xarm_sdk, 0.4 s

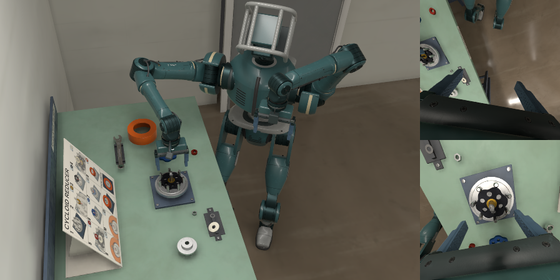R 472 -246 131, 1 0 -100, 50 -87 0, 99. L 401 113 346, 0 0 -100, 0 100 0, 110. Base. Camera 1600 222 1408, -70 -20 -68, -29 96 3
right.set_servo_cartesian([471.7, -245.9, 130.6, 179.9, -0.6, 29.9])
right.set_gripper_position(764)
left.set_servo_cartesian([401.0, 112.9, 346.3, -180.0, 0.0, -180.0])
left.set_gripper_position(850)
base.move(0.0, 0.0, 0.0)

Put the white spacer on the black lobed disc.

right.set_servo_cartesian([390.2, -232.4, 149.5, 180.2, 0.1, 26.2])
right.set_gripper_position(359)
left.set_servo_cartesian([400.8, 112.9, 346.3, -179.9, 0.0, -180.0])
base.move(0.0, 0.2, 0.0)
